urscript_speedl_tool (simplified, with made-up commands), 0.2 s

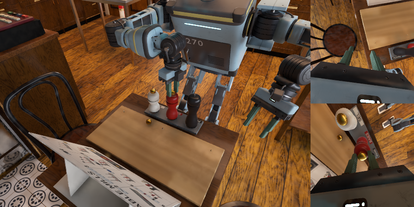R 49 501 636, 0 100 0, 75 0 66, 31. L 300 484 406, -41 88 -25, -53 0 85, 50. Base. Camera 1430, -3 66 75, 100 5 0

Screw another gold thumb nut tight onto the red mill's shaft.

right: speedl(in_tool([-0.002, 0.000, 0.001, 0.01, 0.01, 0.00]), a=5)
right: rq_move(182)
left: speedl(in_tool([0.000, 0.000, 0.000, 0.00, 0.00, 0.00]), a=5)
left: rq_move(138)
set_base([0.000, 0.000, 0.00])
